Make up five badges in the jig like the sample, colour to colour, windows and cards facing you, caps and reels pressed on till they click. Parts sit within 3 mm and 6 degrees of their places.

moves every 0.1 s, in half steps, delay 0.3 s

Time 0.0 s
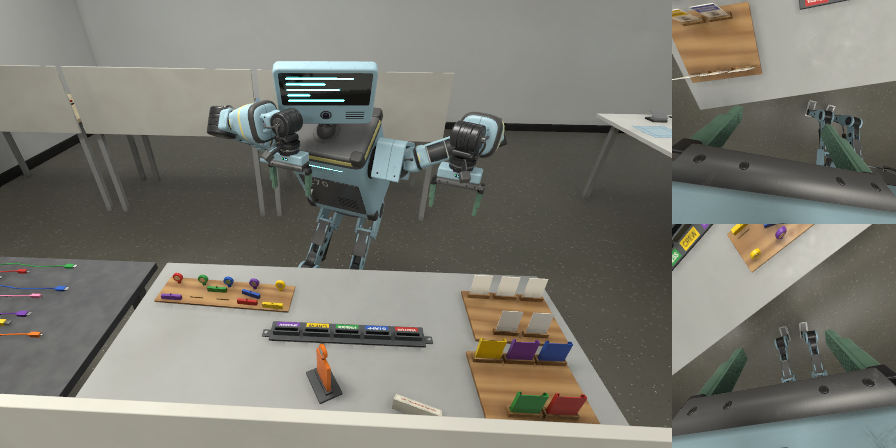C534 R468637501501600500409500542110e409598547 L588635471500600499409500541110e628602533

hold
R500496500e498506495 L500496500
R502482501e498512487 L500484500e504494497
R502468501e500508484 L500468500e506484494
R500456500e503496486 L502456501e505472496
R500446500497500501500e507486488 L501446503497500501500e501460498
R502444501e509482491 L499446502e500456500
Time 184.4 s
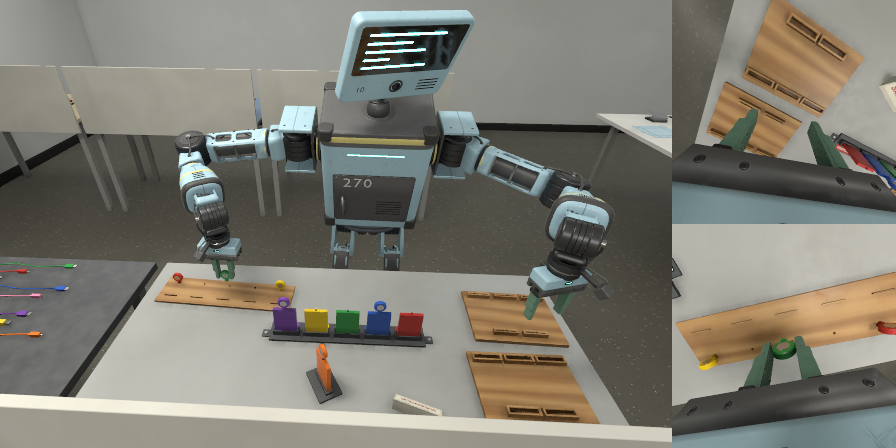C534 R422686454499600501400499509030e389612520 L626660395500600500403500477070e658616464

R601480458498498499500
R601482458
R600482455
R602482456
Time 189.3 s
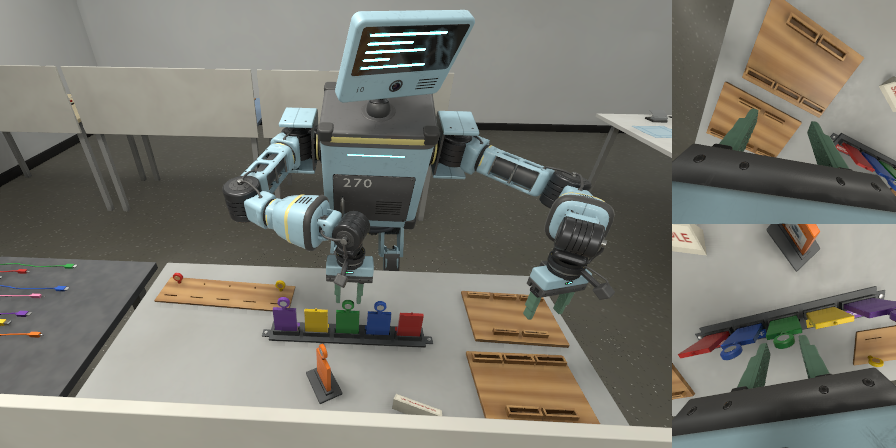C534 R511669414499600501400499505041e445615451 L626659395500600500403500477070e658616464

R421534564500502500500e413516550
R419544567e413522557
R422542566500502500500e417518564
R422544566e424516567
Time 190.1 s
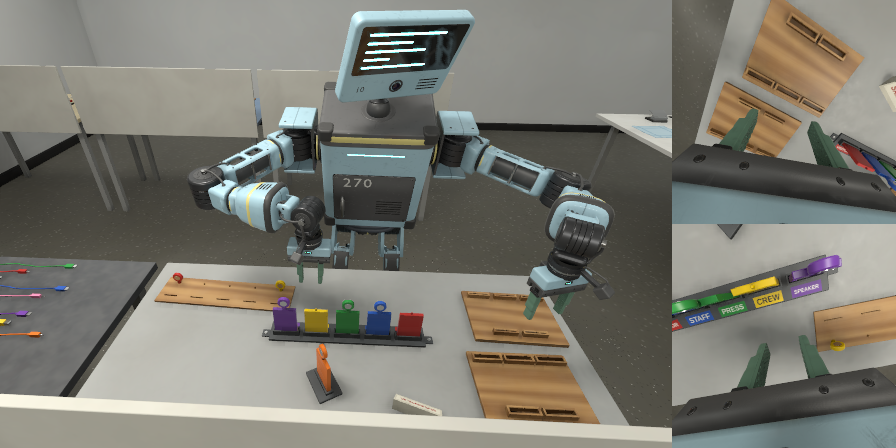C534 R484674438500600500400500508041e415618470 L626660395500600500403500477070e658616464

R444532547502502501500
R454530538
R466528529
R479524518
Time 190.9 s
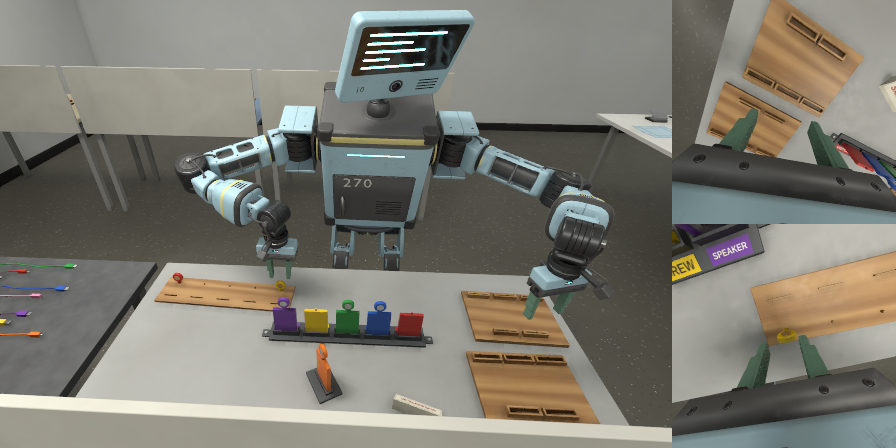C534 R460689458500600500400500510041e396620497 L626659395500600500403500477070e658616464

hold
R500500500
hold
R500502500
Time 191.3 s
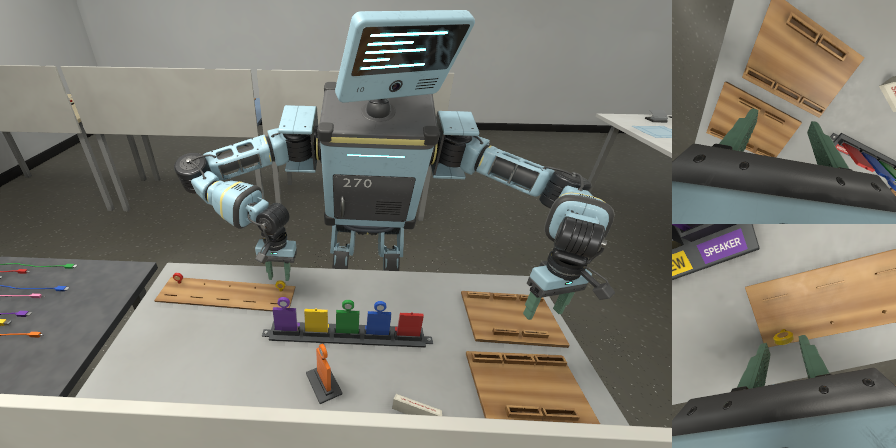C534 R459691458500600500400500510041e396621498 L626660395500600500403500477070e658616464

R502514501500502500500
R502526501
R502534501
R500536500
R500526500e503504495
R500516500
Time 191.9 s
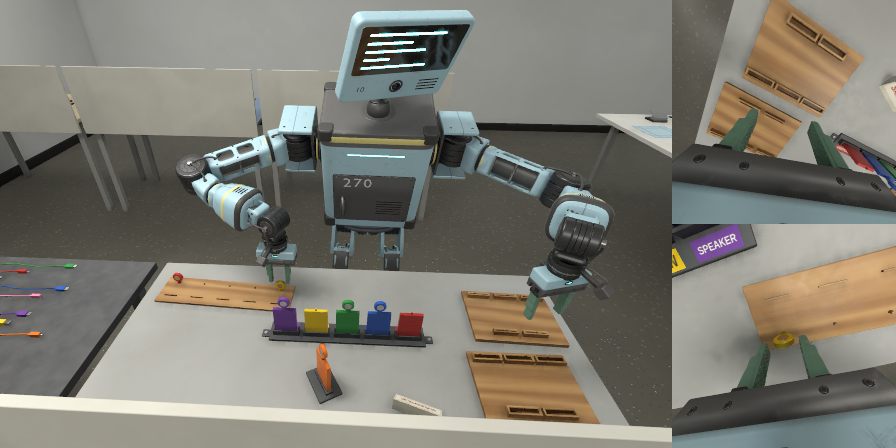C534 R459695458499600500401499511041e396622498 L626660395500600500403500477070e658616464

R500506500
hold
hold
R500500500500500500480
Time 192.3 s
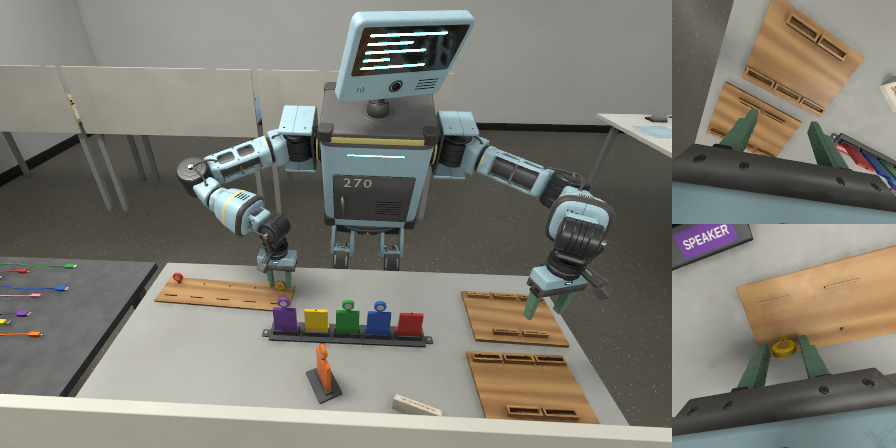C534 R460700458500600500401500510041e397624497 L626660395500600500403500477070e658616464

hold
hold
hold
R500490500
R501470498
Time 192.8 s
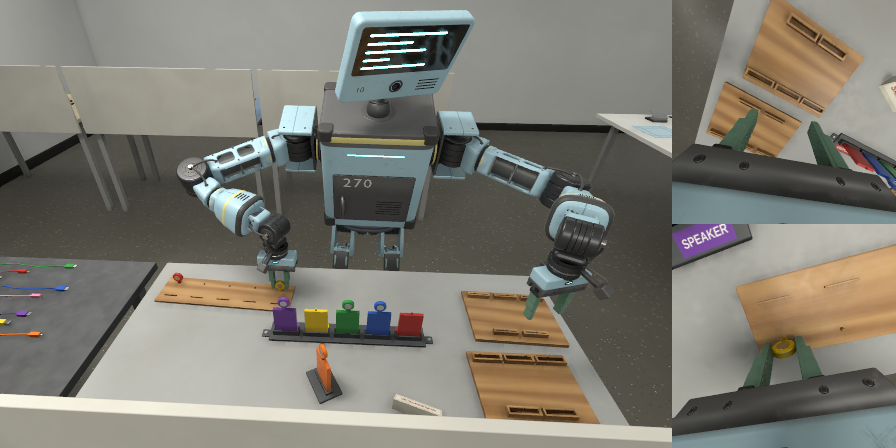C534 R459700458500600500401500511031e397624497 L626660395500600500403500477070e658616464

R511450483
R530438459500498500500
R547440437
R554448423500496500500
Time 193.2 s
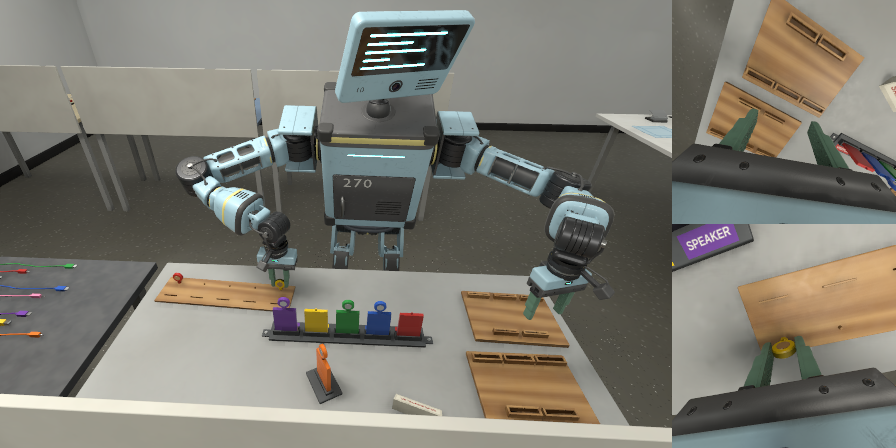C534 R459697458500600500401500511030e397623497 L626660395500600500403500477070e658616464

R559454418e553488417
R560456417e558484420
R555460421499498502500
R551464428498496499500
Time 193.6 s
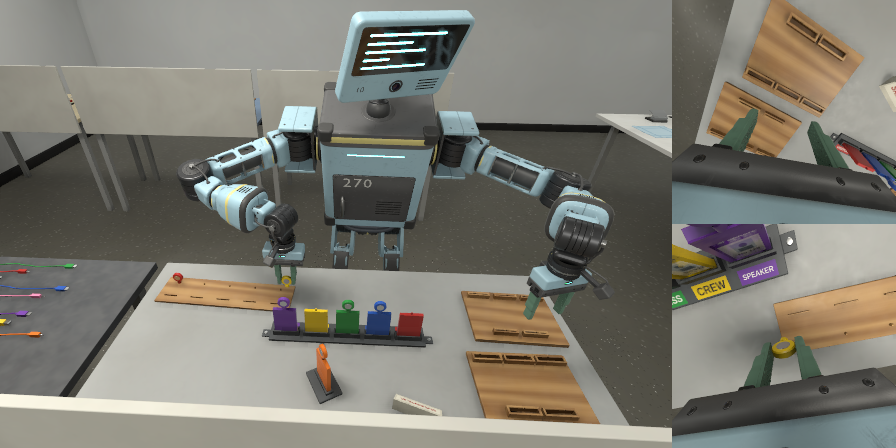C534 R468684446500600501400500509030e403621485 L626660395500600500403500477070e658616464

R546470438498496499500
R539474446
R531480456
R525488463
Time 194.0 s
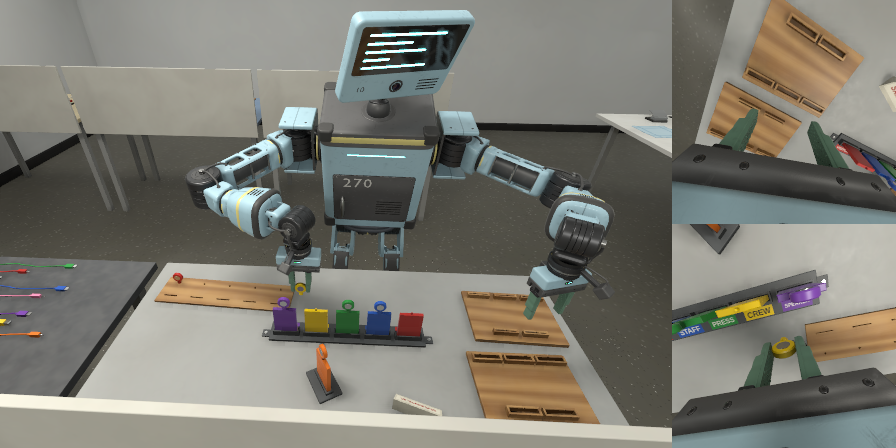C534 R480676429500600500400500507030e416618469 L626660395500600500403500477070e658616464

R519494474500498500500
R513500480
R510504487
R505508491
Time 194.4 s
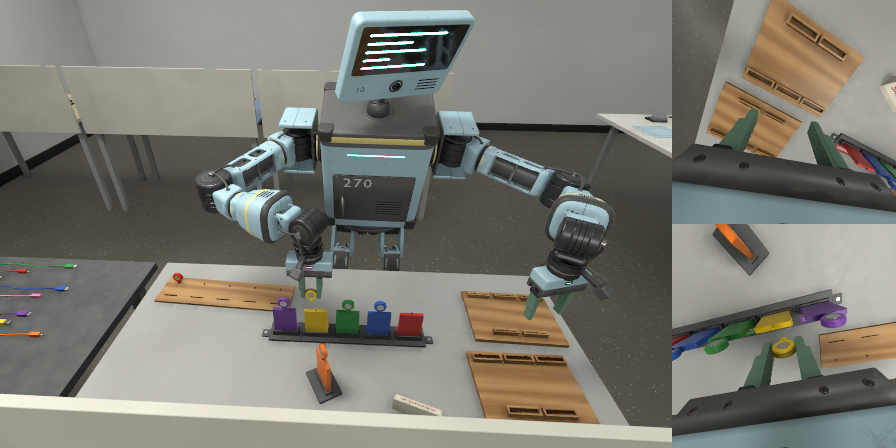C534 R487671419500600500400500506030e424617462 L626660395500600500403500477070e658616464

R502506497
R501504498
hold
R500502500
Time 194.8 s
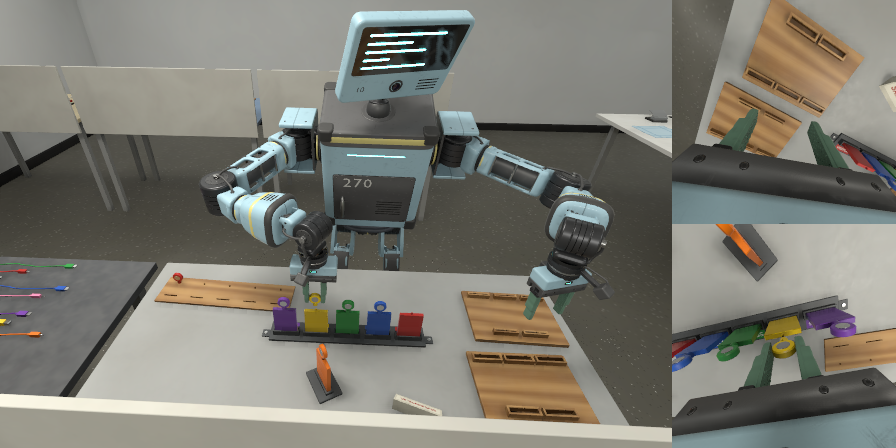C534 R490672416500600500400500505030e427617460 L626660395500600500403500477070e658616464

hold
hold
hold
R500506500
R500510500
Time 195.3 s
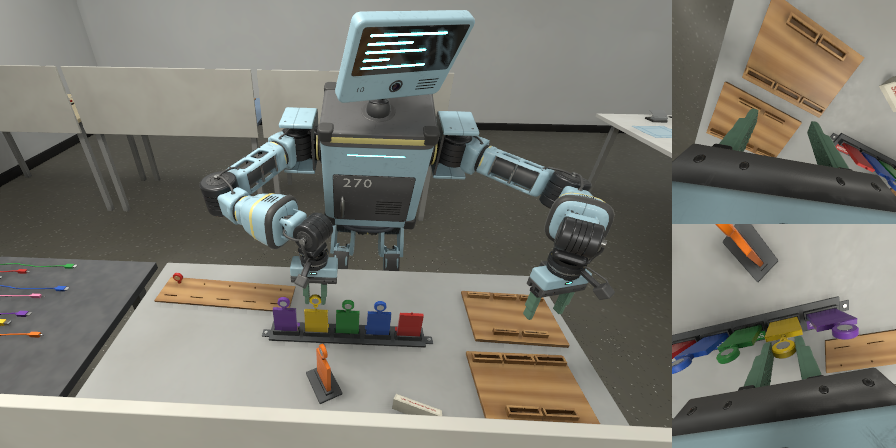C534 R490672415500600500400500505030e428617460 L626660395500600500403500477070e658616464

R500514500502500501500
R502516501
R502522501e502504501
R500528500e500506500
R499530502
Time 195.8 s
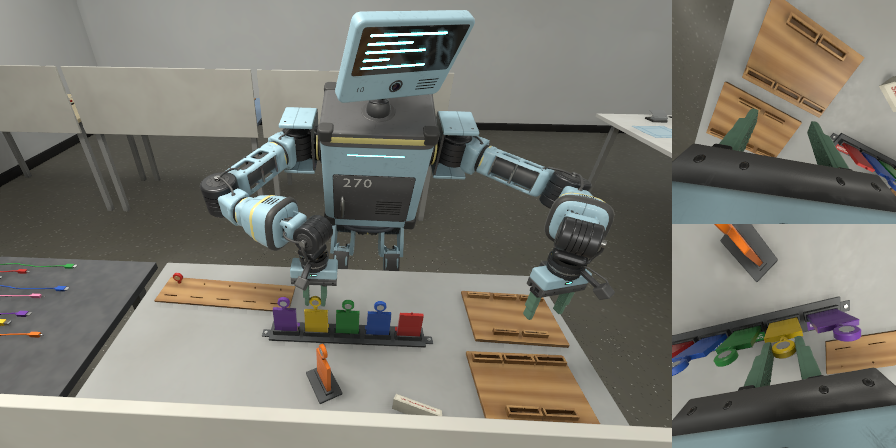C534 R490674415500600501400500505030e428618460 L626660395500600500403500477070e658616464

R499536502
R499536502
R499534502
R498518503
